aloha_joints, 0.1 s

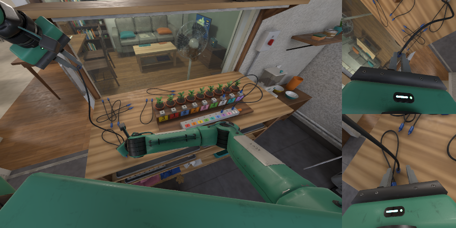R joints 60 -5 -96 103 24 -65 56, 387 289 34, 36 61 -71, 86 -51 -1, 40. L joints 108 77 -68 128 90 -98 -73, 472 377 415, 56 2 -83, -71 53 -46, 11. Torso joints 690. Base. Head 6 49. Camera 132 12 598, 65 7 -76, 11 -99 0
[1.890, 1.352, -1.194, 2.228, 1.574, -1.710, -1.269, 0.10, 1.039, -0.085, -1.673, 1.799, 0.417, -1.143, 0.975, 0.37, 0.690, 0.000, 0.000, 0.000, 0.113, 0.854]

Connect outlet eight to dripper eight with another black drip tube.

[1.890, 1.352, -1.194, 2.227, 1.575, -1.709, -1.269, 0.00, 1.038, -0.084, -1.673, 1.800, 0.416, -1.144, 0.976, 0.00, 0.690, 0.000, 0.000, 0.000, 0.115, 0.853]
